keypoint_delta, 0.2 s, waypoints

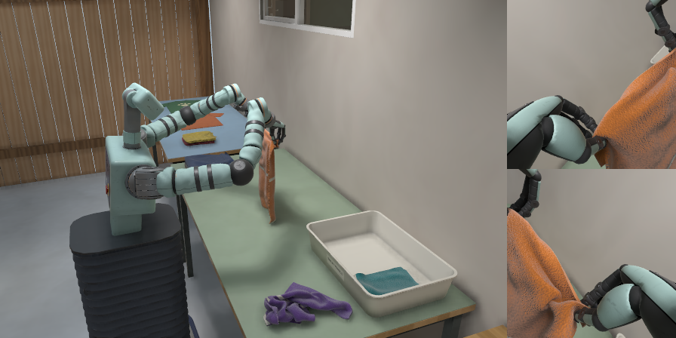R 84 564 1643, 3 99 16, 83 -11 55, 0, tips 15 30 105, 18 45 106, 3 38 104. L 16 563 1815, 13 99 -9, -97 11 -20, 0, tips 16 -35 103, 18 -53 104, 3 -42 107. Base. Camera 939, -1 38 92, 100 3 0

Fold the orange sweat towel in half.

R481518494493501495493502495t502534483i497474487m501492495 L482518491491501501491502501t501476487i499512496m501515491 B500500500
